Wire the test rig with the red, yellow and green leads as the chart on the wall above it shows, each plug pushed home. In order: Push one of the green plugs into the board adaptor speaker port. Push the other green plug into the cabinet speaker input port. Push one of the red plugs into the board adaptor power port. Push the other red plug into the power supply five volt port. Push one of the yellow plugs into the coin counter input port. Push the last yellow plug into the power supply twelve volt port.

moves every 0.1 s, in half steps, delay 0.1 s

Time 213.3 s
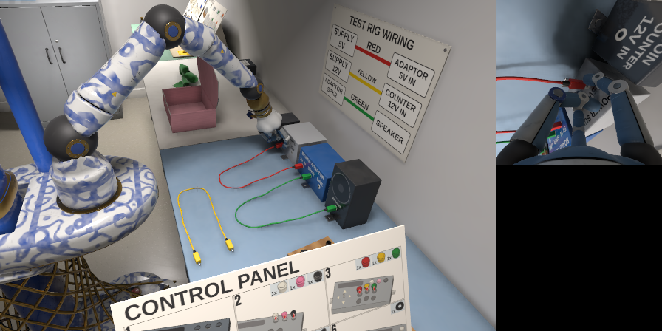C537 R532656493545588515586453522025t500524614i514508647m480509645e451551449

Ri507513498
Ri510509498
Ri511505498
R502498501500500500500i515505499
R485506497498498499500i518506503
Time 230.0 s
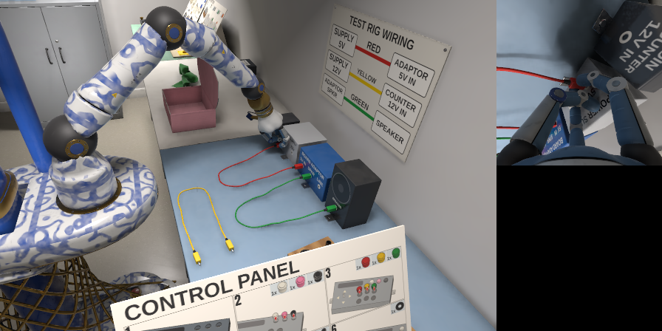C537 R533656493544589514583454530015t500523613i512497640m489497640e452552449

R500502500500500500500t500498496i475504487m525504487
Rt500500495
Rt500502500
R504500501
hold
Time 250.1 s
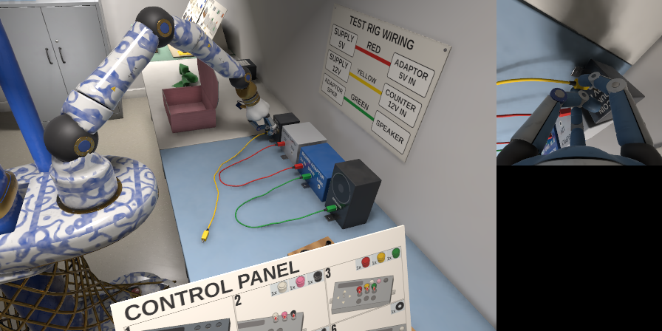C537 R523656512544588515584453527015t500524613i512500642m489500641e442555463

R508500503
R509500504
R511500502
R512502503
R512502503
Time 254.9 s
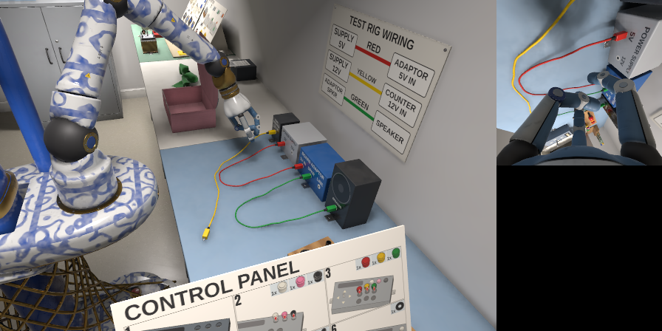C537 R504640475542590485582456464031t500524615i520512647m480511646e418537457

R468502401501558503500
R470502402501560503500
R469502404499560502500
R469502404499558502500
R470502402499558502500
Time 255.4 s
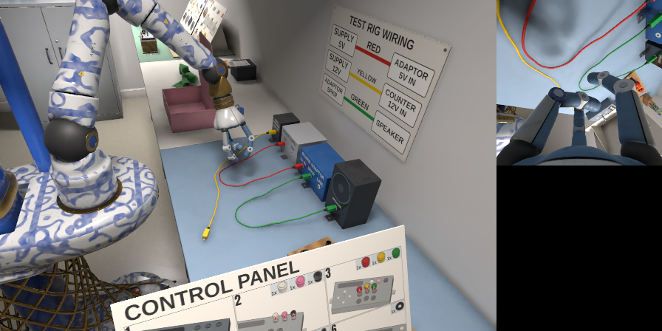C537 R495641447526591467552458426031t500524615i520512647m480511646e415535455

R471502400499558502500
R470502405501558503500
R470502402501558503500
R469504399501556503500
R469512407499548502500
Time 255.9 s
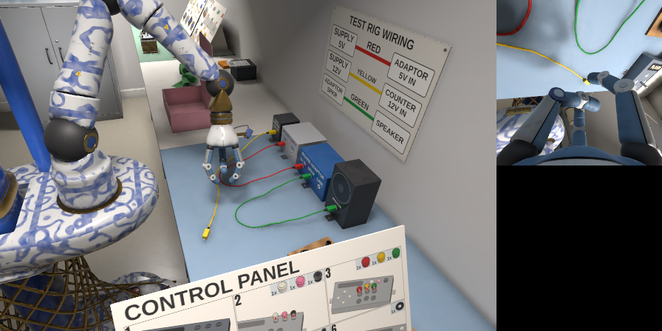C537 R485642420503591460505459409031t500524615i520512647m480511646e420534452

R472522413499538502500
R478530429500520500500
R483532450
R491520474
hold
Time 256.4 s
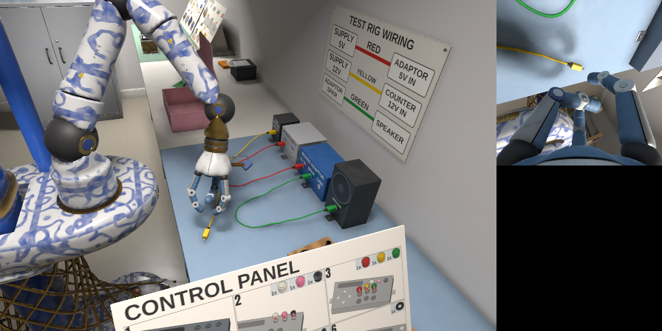C537 R478649399491592461480460411031t500524615i520512647m480511646e430536448

R500500500
hold
hold
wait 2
R498516499
R497536501499502502500
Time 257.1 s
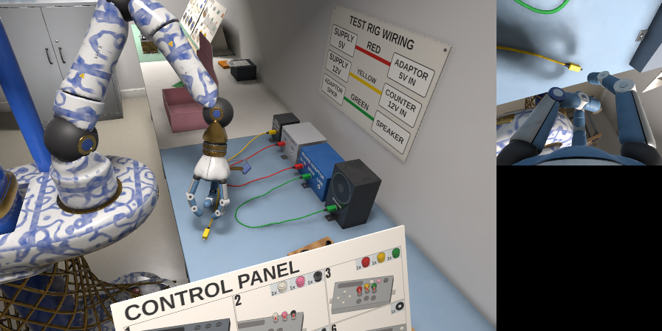C537 R478650398492591460480460411031t500524615i520512647m480511646e430536449

R497550501
R497556501
R498546499
R500534500
R500518500
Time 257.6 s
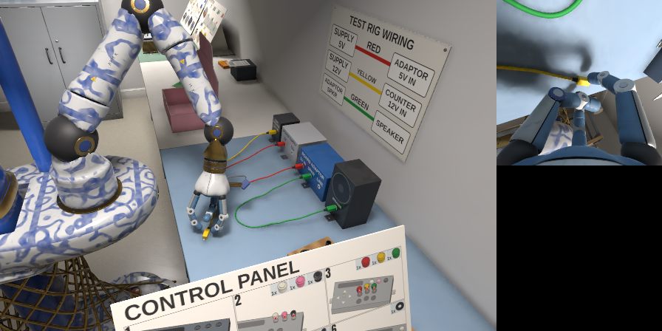C537 R477663398490591460480459411031t500524615i520512647m480511646e439543452

hold
hold
hold
hold
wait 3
R501500503
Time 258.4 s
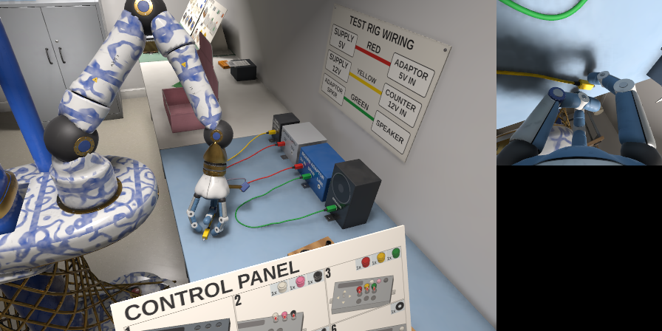C537 R477664398491591460480459411031t500524615i520512647m480511646e441544452

R502500504501500498500
hold
hold
hold
Ri485492497m514492498
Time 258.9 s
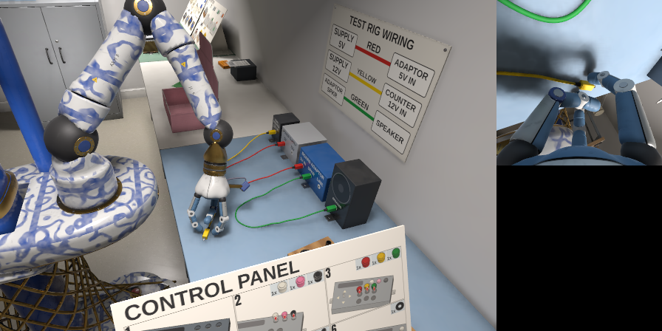C537 R477664399491591460480459411031t500524615i520512647m480511646e440544452

Ri478487487m522487487
Ri478487486m522488486
Ri478489484m522490484
Ri476495484m524495484
Ri475498484m526500483
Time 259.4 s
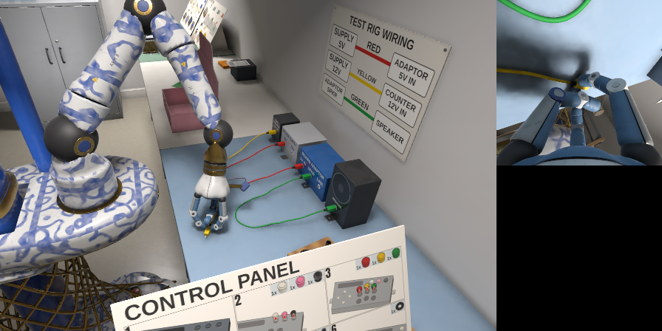C537 R477664399491591460480459411015t500524615i511499641m488499641e440544452

Rm526501484
Rt500500499
Rt500500498m526499483
hold
hold
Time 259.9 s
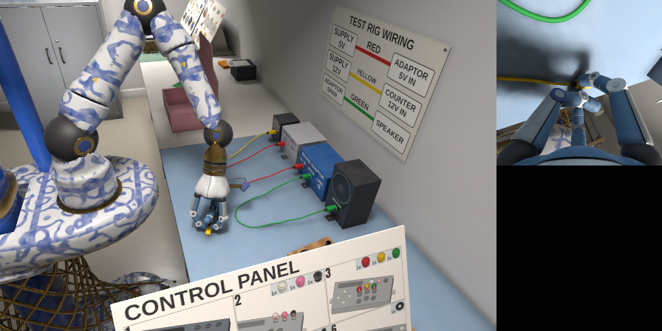C537 R477664399491591460480459411015t500524613i512499641m490503642e440544452

hold
hold
hold
hold
R500478500t500499503i491504495m512492488
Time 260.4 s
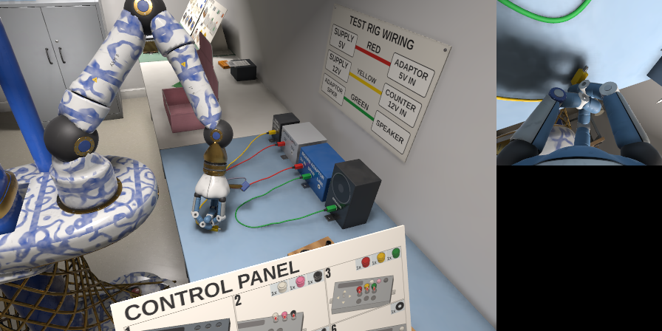C537 R477664399491591460480459411013t500525612i495493629m505509635e440544452

R500454500t500499503i491504495
R501436503500498500500t500499502
R502452504
hold
hold
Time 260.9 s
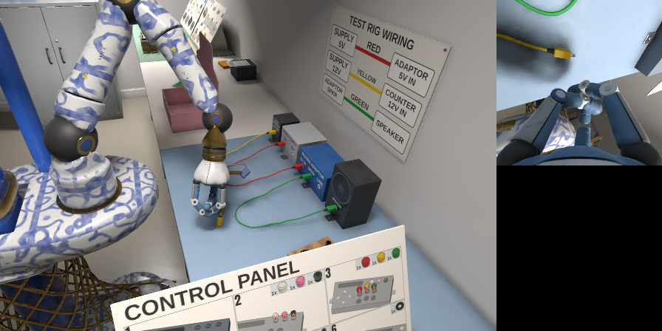C537 R477653399492592461480460410014t500525611i495493629m506510635e432538450

Rt500498503
Rt500500501i498504503m504491496
Rt500499504i515513514m475502512
Rt500499503i519515515m475502511
Ri519515513
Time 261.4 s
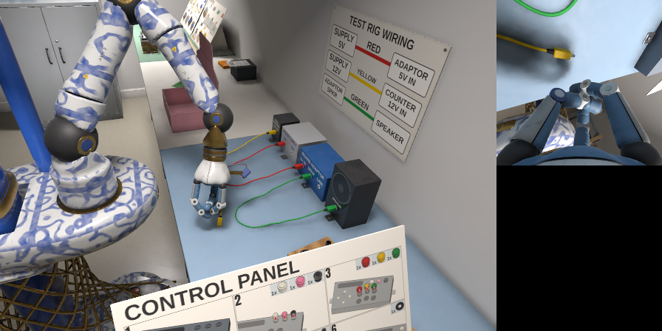C537 R478654399491591460480460411010t500525613i500498637m494510642e433538450

Ri515510506
Rt500500499i509506503
hold
hold
hold
hold
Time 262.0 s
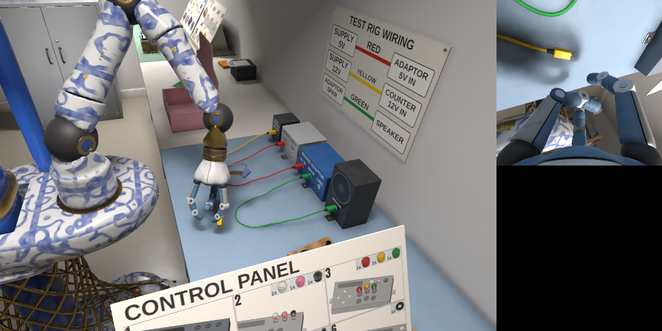C537 R478654399491591460480460411030t500524613i519511646m481512646e433538450

R512506515500492500500t500500501
R522516532500482500500
R527526542500478500500
R528532541500476500500
R518536524500484500500
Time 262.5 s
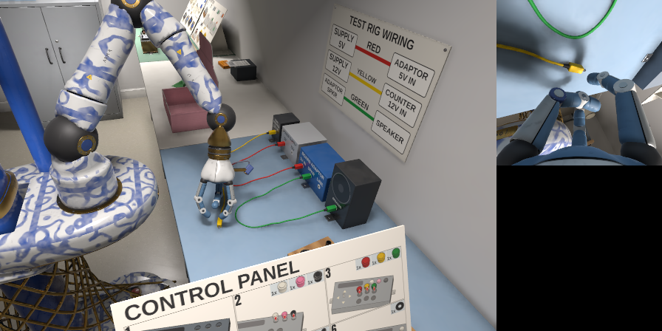C537 R483658406497591459492459409030t500524614i519511646m481512646e433541453

R506536509
R501522503
hold
hold
hold
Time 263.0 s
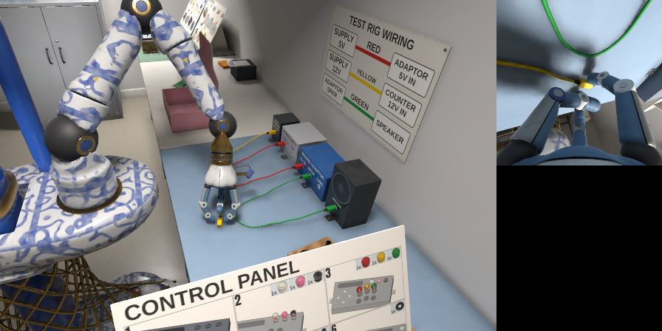C537 R484664409499591459497459409030t500524614i519512646m481512646e437545456

hold
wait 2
R501500498500498500500
R503504499500496500500
R502506501500496500500
R500506500
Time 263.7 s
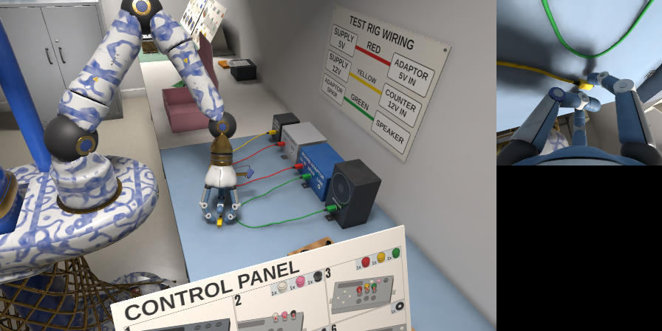C537 R485664408499591459498459409030t500524614i519512646m481512646e437545456

R498504499
R500504500
R500506500
R500500500
Ri502499501m499499501
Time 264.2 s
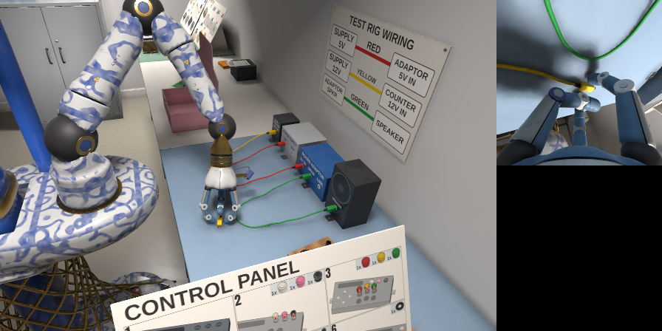C537 R484665409500591459499459409030t500524614i519512646m481512646e438546457

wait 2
Ri501499501
Ri501498501
Rm498500500
R500498500
R500496500i502498500m499500500
R500496500i501499499m501500500
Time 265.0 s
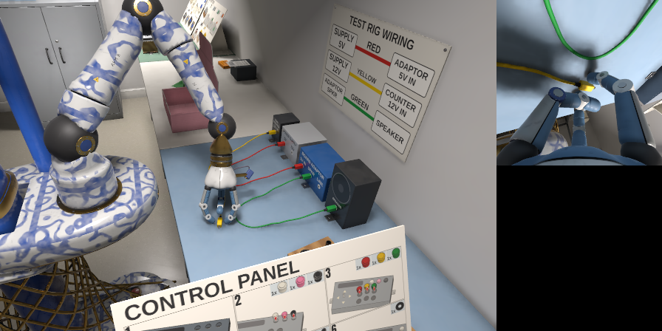C537 R484665409500591459499459409031t500524614i520511647m479511647e438545456

Ri500501499
Ri499502500
hold
Ri493497500m507496500
Ri480489491m520489491
Ri478487487m522487487
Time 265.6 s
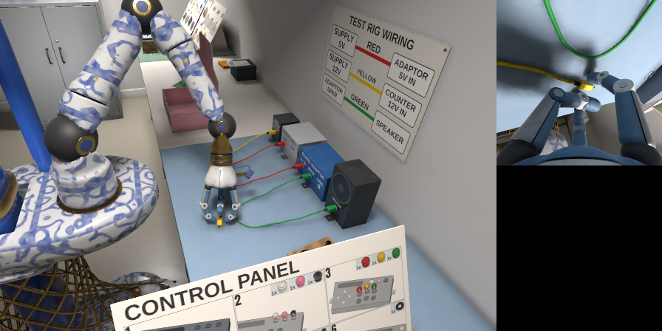C537 R484665409500591459499459409029t500524614i519511647m481510647e437545456

Ri479488485m521488485
Ri477492484m523492484
Ri475497484m525497484
Ri474500484m525499484
hold
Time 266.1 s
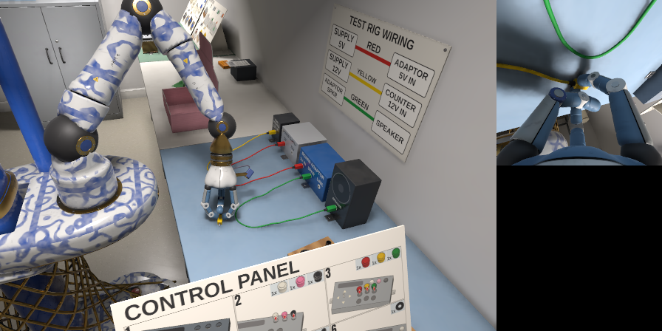C537 R484665409500591459499459409015t500524614i511499642m489499642e437545456

Rt500500499
hold
hold
R500478500
R500454500
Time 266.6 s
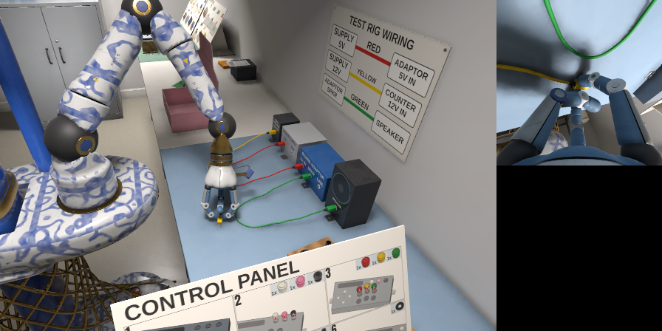C537 R484664409500591459499459409015t500524613i511500642m488500642e437545456

R501432503500498500500
R503420509500492500500
R506420526498478499500
R511430541497464501500
R515440553496454499500
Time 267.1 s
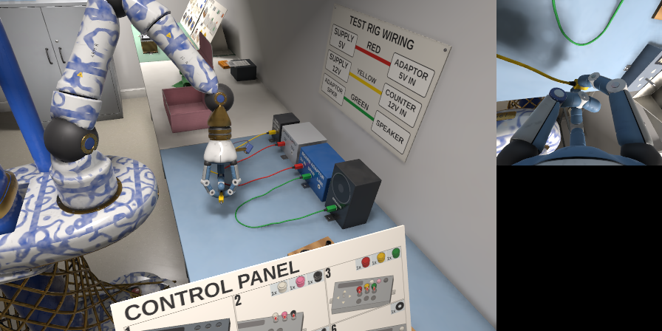C537 R485645413505591460510459409015t500524614i511500642m488500642e424535451

R517446560496450499500
R518448563497446501500
R521452562497446501500
R526462558498448499500
R533474559498446499500
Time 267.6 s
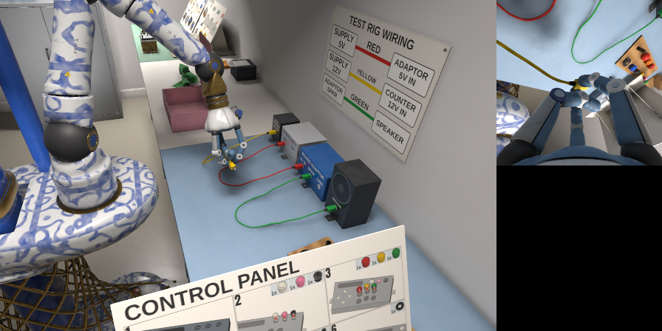C537 R491630429524590464551457426015t500524613i511500642m488500642e411527442

R542490552498446499500
R551502549499446497500
R557514548501446498500
R561522546501446498500
R563526545501446498500
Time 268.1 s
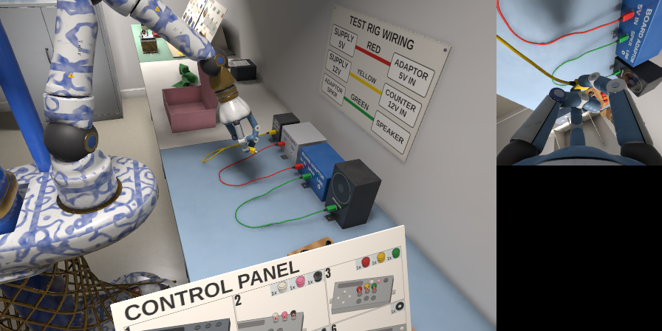C537 R505630444540589481581455461015t500524614i511500642m488500642e414527440

R563526545501446498500
R563526545501446498500
R563526545501446498500
R562526544504446498500
R560528543504448498500
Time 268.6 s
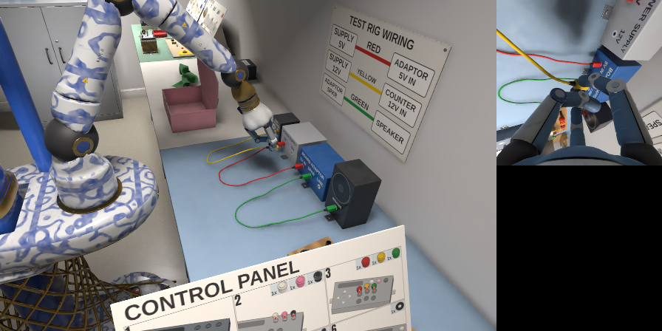C537 R522637458546589502589454506015t500524613i511500642m488500642e430531439

R554540541503462499500
R544552539503478499500
R531552533503488499500
R519544522
R508526510
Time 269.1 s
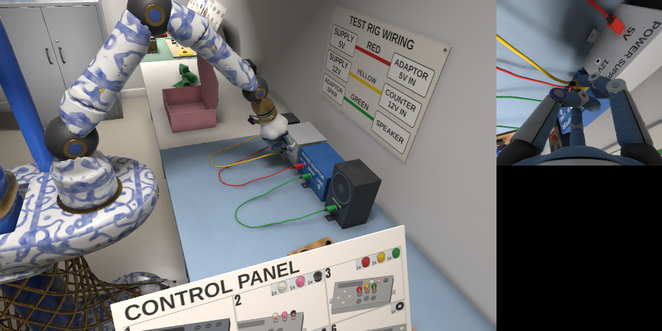C537 R534648469544588515584453528015t500524614i511500642m488500642e447540437

hold
hold
R500500500
hold
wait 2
R498506511
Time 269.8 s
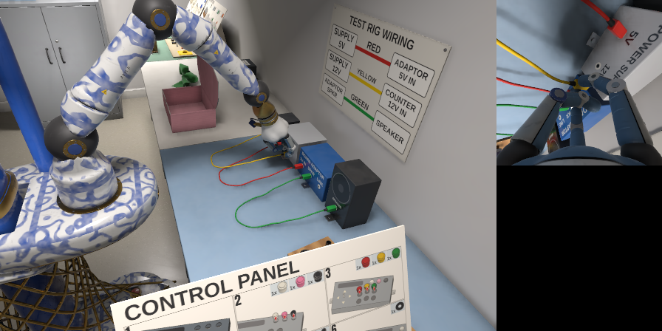C537 R535650470544588515584453528015t500524613i511500642m488500642e450543438

R495514521500502500500
R495518528
R495516528
R495516525
R495512521500502500500
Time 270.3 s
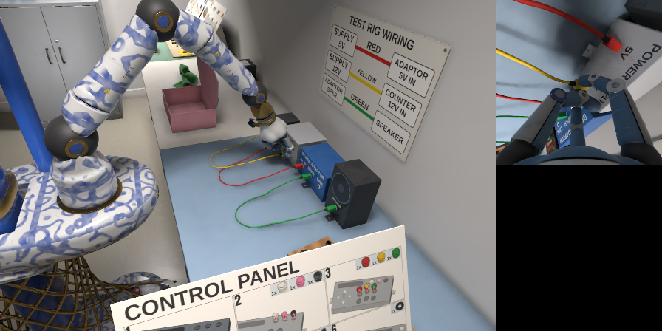C537 R534654475544588515584453527015t500524614i511500642m488500642e450545443

R498506513
hold
hold
hold
hold
hold
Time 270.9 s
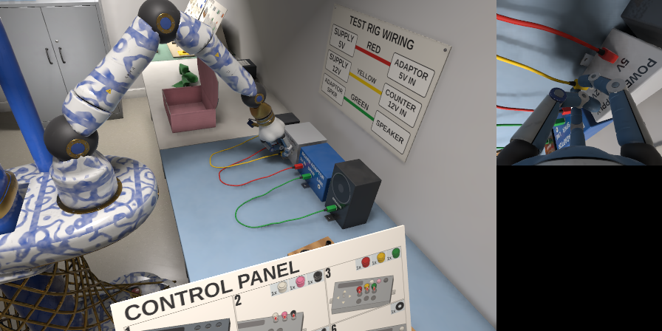C537 R534655478545588514584453526015t500524613i511500642m488500642e450547445

hold
R503500499
R504502501
R504502501
R504502501501500498500
R507500500
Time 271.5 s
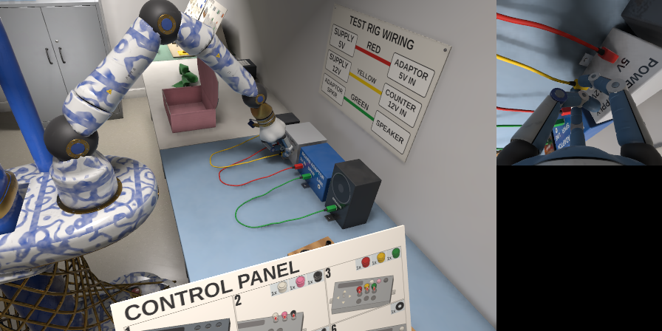C537 R534656478544588514584453526015t500524613i511500642m488500642e450547445

R507500500
hold
hold
hold
R504500501
R508500503
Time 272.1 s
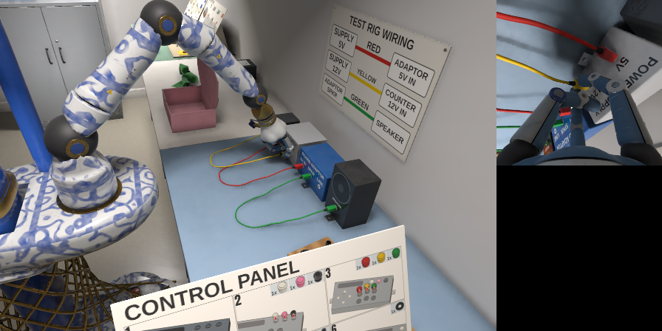C537 R535656478545588515584453526015t500524614i511500642m488499642e451548445

R511500502
R511500502
R512502501
R513502502
R515502503
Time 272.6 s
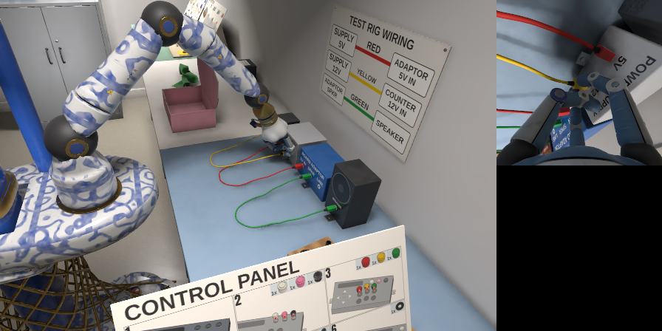C537 R536656479545588515584453526015t500524613i511498641m488498641e451549446

R515502503
R515502503
R517504504
R518504505
R517502504
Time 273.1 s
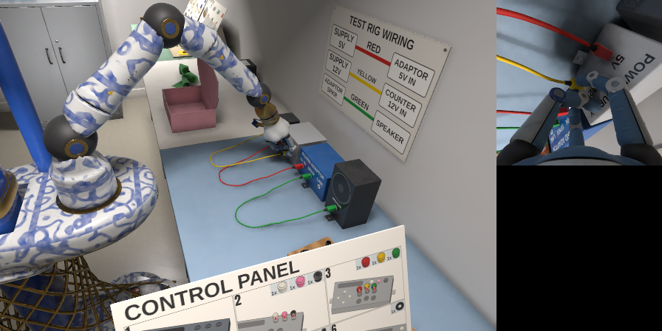C537 R538656479545588515584453526016t500524612i511497640m488495640e453550446

R517502504t500500494
R502502501t500499495
Rt500498495
Rt500500497
Rt500502502
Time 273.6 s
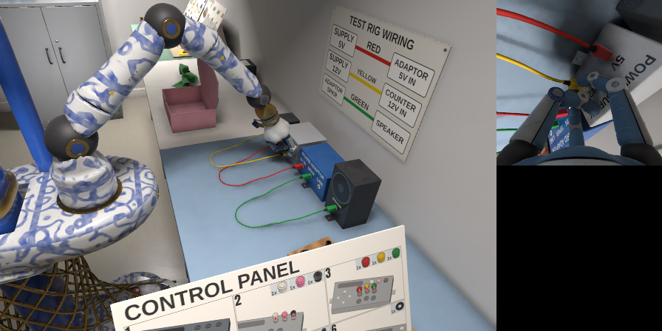C537 R538656480545588515584452526014t500522607i511498640m488496640e452550446

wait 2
Rt500500505i483501492m518502492
Ri511506499m489506499
Rt500500504
Rt500500501i510506498m489506498
Rt500500493i511506500m489506500
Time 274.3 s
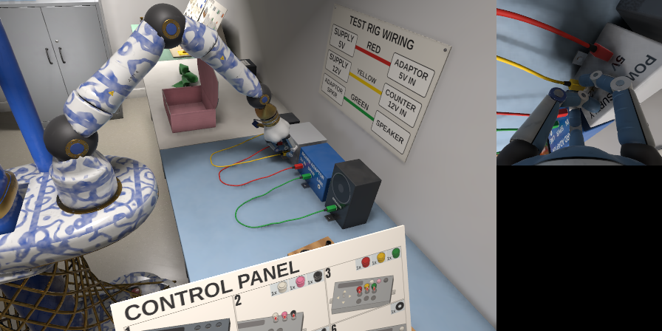C537 R538656480545588515584452526022t500523613i517501639m482500639e452550446

Rt500498496i505503502m495503502
R503500499t500498496i503502503m499501502
Rt500500501i501503505
Rt500502503i500504506m502499501
Rt500502504i499506506
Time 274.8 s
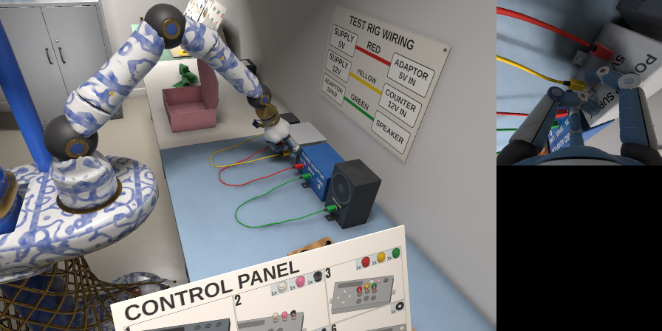C537 R538656479545588515584452526032t500522608i524503640m475504640e453550446

Rt500501504i498507503
Rt500500504i496508499
R503502499t500500502i496508496
R493504496t500500499i500509496
R482506490499500502500t500499497i502508496
